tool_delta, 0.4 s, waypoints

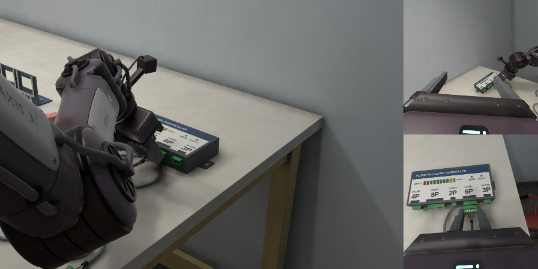R -76 442 794, 33 83 45, 80 0 -60, 30. L -398 191 839, 93 7 37, 32 36 -88, 110. Camera 480, 2 45 89, 100 -4 0

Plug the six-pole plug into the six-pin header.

R504500503500500500470 L500500499500500500500
